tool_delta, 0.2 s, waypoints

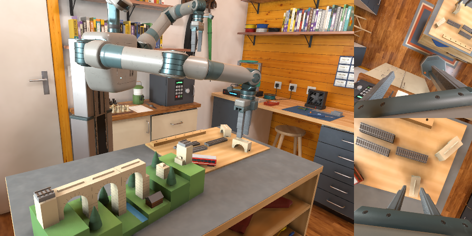R 315 383 1054, -1 100 1, 70 0 71, 47. L 124 36 1612, 0 100 0, -35 0 -94, 128. Base. Camera 470, 1 29 96, 100 -4 0

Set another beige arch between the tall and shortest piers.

R499504513500499501500 L500501500500500500500 B500500500
